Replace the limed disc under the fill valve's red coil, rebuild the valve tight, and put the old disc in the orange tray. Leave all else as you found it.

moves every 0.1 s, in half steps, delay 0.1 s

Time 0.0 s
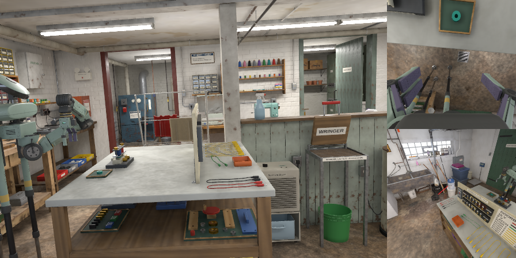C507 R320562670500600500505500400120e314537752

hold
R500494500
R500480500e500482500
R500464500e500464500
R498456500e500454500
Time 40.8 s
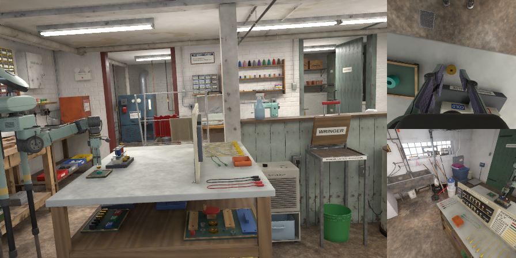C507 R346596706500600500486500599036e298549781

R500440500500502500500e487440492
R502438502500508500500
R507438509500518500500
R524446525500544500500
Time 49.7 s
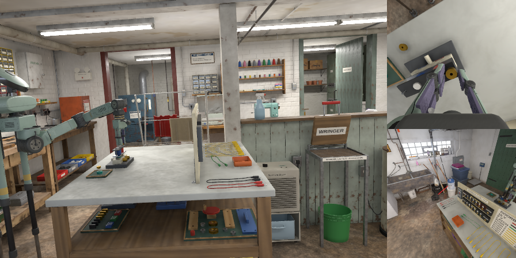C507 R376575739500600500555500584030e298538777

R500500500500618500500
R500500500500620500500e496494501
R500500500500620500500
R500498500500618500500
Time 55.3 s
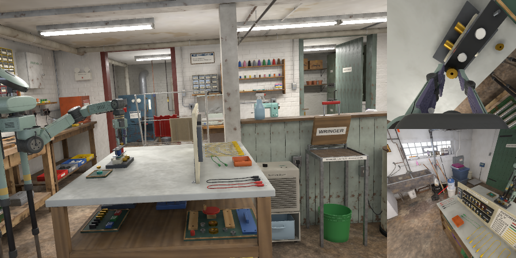C507 R376575740500600500411500454030e294528775

R500500500500618500500
R500500500500620500500
R500500500500620500500
R500500500502620500500
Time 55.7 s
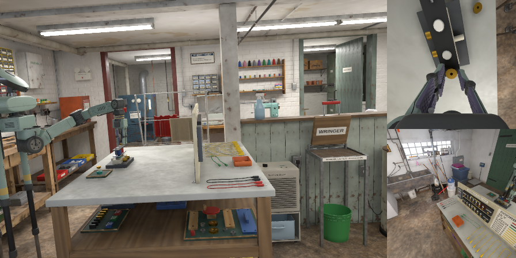C507 R376575740500600499408500538030e296533776

R500502500500620500500e511528505
R500500500500618500500
R500500500500620500500e502502500
R500500500500616500500
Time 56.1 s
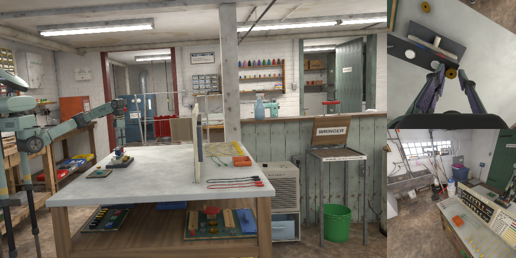C507 R376575740500600500472500596030e298538777

R500500500500616500500
R500500500500618500500e498494500
R500502500500616500500e496486499
R500500500500618500500
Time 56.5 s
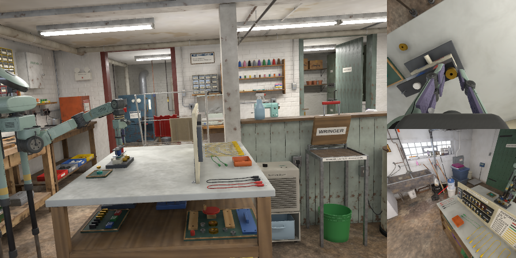C507 R376575740500600500555500584030e298538777

R500500500500618500500e502508502
R500500500500618500500e498494500
R500500500500620500500
R500500500500616500500
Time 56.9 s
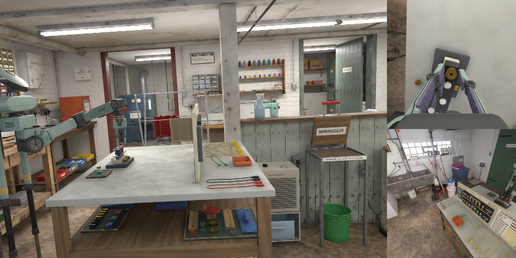C507 R376575740500600500599500512030e298537777

R500500500500620500500e500494498
R500500500500620500500
R500498500500620500500
R500500500500620500500e502494498
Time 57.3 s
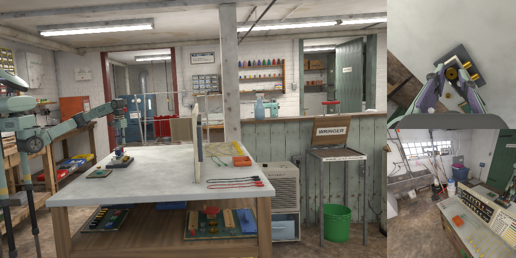C507 R376574739501600500572500431030e298538777

R500502500500616500500e496486499
R498498500500620500500
R500500500500612500500
R502502500500570500500
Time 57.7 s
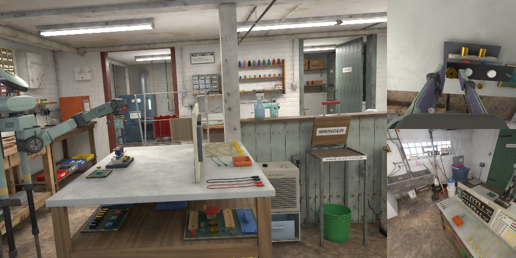C507 R376574740500600500493500400030e298538777

hold
hold
hold
R500500500500498500489
R500500500500494500500
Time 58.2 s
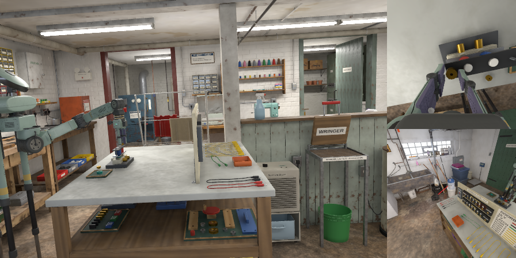C507 R376575739500600500473500404030e299540777

R500500500500486500500
R500500502500472500500
R500500502500440500500
R500500502500408500495
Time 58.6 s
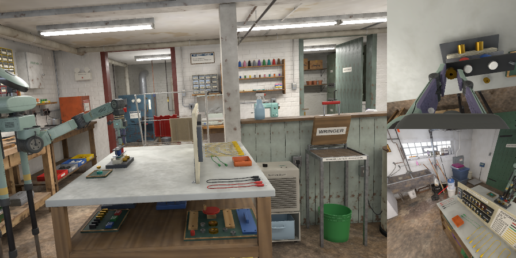C507 R376575739500600499484499401023e298539777

R500500502500394500500
R500500502500392502500
R500500502500390502500
R498498502502392500500
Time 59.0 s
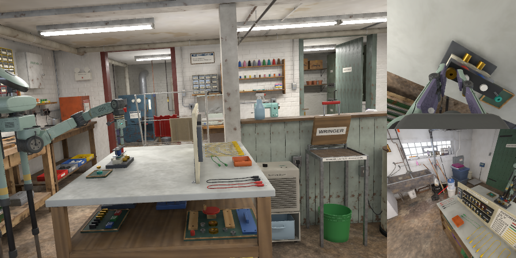C507 R377575739500600499554499416023e297536777

R498498500502390500500e489470493
R498498500500392500500
R498498500500392500500
R498498500500392500500
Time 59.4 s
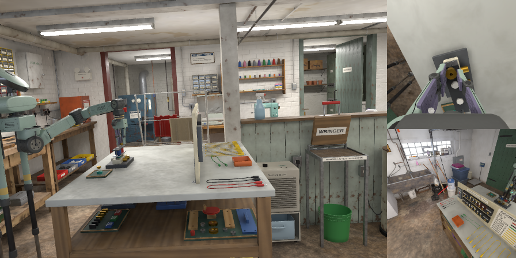C507 R377575739501600500598499480023e295531776

R498498500500390500500e500496498
R500498500500392500500
R500498500500390500500e502500500
R500498500500392500500e502502500
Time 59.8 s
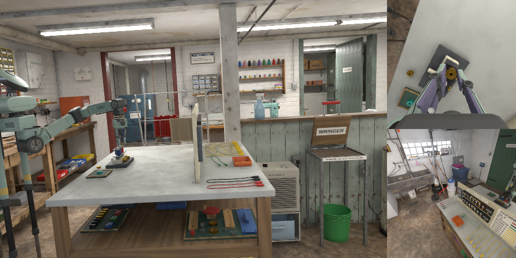C507 R376575740500600500582500557023e294528775

R500498500500394500500
R500498500500392500500e502502500
R500498500500392500500
R500498500500392500500e498496498
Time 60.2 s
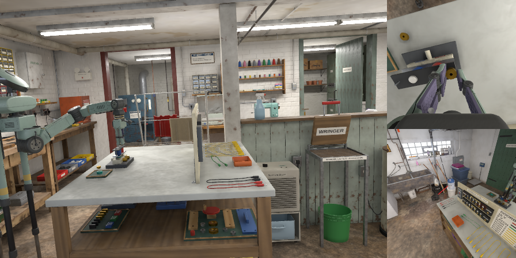C507 R376575740500600500516500599023e295528775

R500498500500392498500e502506502
R502498500500392500500
R502498500500390500500e502504502
R502498500500390498500
